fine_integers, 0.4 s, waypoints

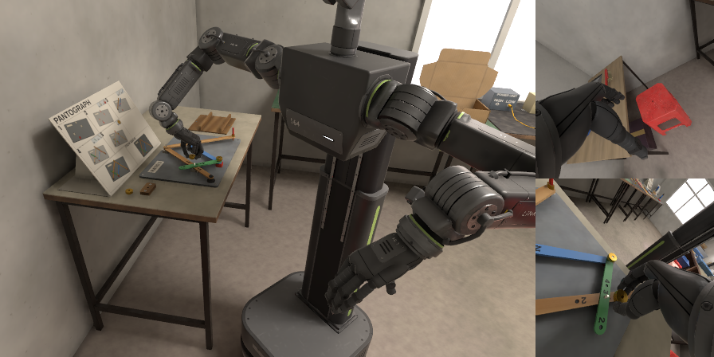R 201 -494 79, 0 0 -100, -80 60 0, 18, tips 13 24 104, 20 54 105, 5 55 106, -8 35 48, -18 35 44. L 398 371 278, 0 0 -100, -87 50 0, 81, tips 13 10 103, 18 -89 104, 3 -90 105, -11 -90 102, -24 -88 86. Base. Camera 765 539 699, -58 -63 -52, -76 65 6
20140,-49408,7879,-14064,28053,-57,1808,1279,2355,10418,2007,5391,10509,549,5453,10562,-812,3532,4803,-1826,3491,4401,39791,37103,27844,15733,-27190,6,8060,1263,1034,10330,1774,-8905,10425,337,-8956,10524,-1054,-9010,10210,-2367,-8789,8573,0,0,0

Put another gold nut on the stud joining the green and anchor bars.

19092,-49973,6434,-14553,27887,-12,306,1344,3178,10194,1983,5033,10413,531,4968,10404,-815,3545,4775,-1805,3502,4412,39811,37124,27827,15735,-27190,8,8060,1263,1033,10330,1774,-8905,10425,337,-8956,10524,-1054,-9010,10210,-2367,-8789,8573,-1,1,-2
